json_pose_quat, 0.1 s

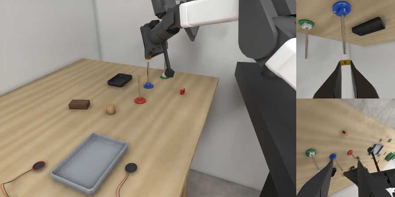R 360 -314 190, 21 58 -79, -13 81 57, 50. L 518 -223 129, 56 -66 -50, 75 66 -1, 19. Camera 353 502 366, 20 -85 -49, -98 -22 -2
{"right": {"position": [0.360, -0.314, 0.190], "rotation": [0.120, -0.029, 0.945, 0.304], "gripper": 0.050}, "left": {"position": [0.518, -0.223, 0.129], "rotation": [0.454, 0.356, 0.789, -0.212], "gripper": 0.019}}

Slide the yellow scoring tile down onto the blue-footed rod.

{"right": {"rotation": [0.120, -0.029, 0.944, 0.305]}, "left": {"position": [0.518, -0.223, 0.127], "gripper": 0.009}}
